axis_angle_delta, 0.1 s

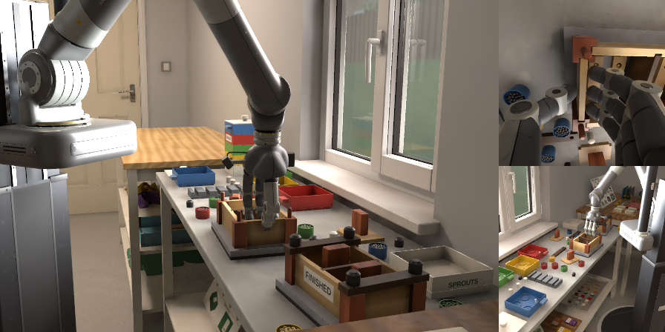R 479 206 849, -6 8 -100, -65 75 10, 14, tips 0 -20 176, 30 18 178, 0 17 178, -30 17 178. Base. Camera 957 -800 1176, -45 87 -18, 89 46 0

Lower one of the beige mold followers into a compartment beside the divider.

position: -0.1 0.0 0.3; gripper: 1.4; thumb: 0.0 0.0 0.0; index: 0.0 0.0 0.0; middle: 0.0 0.0 0.0; ring: 0.0 0.0 0.0
base: 0.0 0.0 0.0
